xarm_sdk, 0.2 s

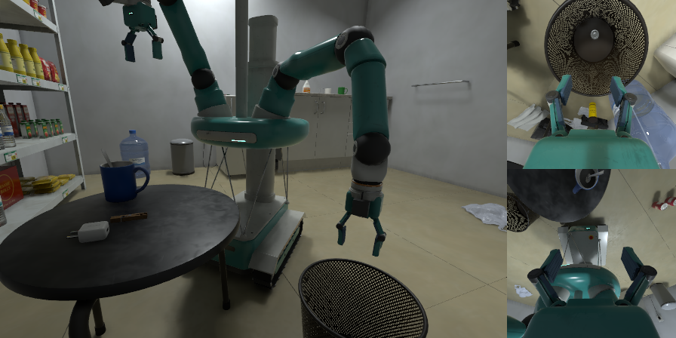R 475 -95 842, 0 0 -100, 0 -100 0, 96. L 430 515 399, 0 1 -100, 18 98 1, 66. Camera 989 493 709, -88 -41 -25, -42 91 1
right.set_servo_cartesian([475.0, -94.5, 841.6, 180.0, 0.1, 0.0])
right.set_gripper_position(850)
left.set_servo_cartesian([430.0, 514.9, 398.6, 179.7, 0.2, 169.7])
left.set_gripper_position(582)

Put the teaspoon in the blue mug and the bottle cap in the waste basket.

right.set_servo_cartesian([475.1, -94.5, 841.6, 180.0, 0.0, 0.0])
left.set_servo_cartesian([428.9, 514.8, 401.9, 180.0, -0.1, 169.8])
